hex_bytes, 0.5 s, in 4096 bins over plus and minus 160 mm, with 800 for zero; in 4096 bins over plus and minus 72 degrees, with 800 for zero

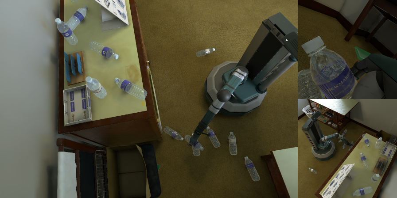R 203 1866 252, 3 98 -18, -76 -9 -64, 55, tips 14 12 124, 21 81 125, 4 83 125. Base. Camera 2001, -11 93 35, 99 12 0

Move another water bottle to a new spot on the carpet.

E8B7FC90372175A56796580F7F980A80080080080A7FF815800800800
